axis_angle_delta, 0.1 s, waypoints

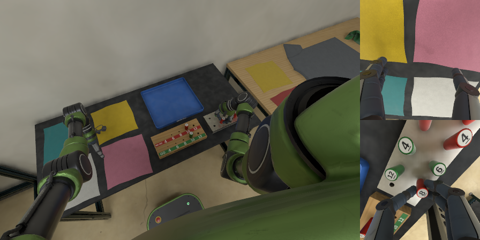R 444 -483 75, 0 0 -100, -78 -62 0, 11, tips 0 -13 144, 12 16 146, -12 14 146. L 600 220 85, 0 0 -100, -100 0 0, 126, tips 0 75 145, 12 -74 147, -12 -74 147. Base. Camera 95 -30 945, 45 -22 -86, -43 -90 0

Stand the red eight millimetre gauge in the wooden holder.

right position: -0.1 -0.1 2.2; gripper: 0.0; thumb: 0.0 1.4 -0.6; index: 0.0 -1.3 -0.5; middle: 0.0 -1.2 -0.5
left position: 0.0 0.0 0.0; rotation: -0.52 -0.86 0.00 0.1
base: 0.0 0.0 0.0
